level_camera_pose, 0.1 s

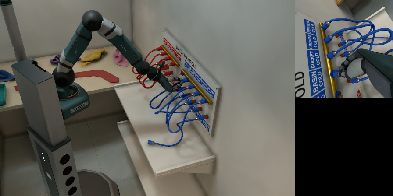R 180 936 1421, 85 13 51, 19 83 -53, 2, tips 16 38 125, 20 52 123, 2 58 124. Base. Camera 2046, 0 59 81, 100 0 0
R545734605585513551519583447002t500500500i500500500m500500500 B500500500

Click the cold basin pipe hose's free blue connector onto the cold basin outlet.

R548734606585514551519583447000t502536483i499480488m503482489
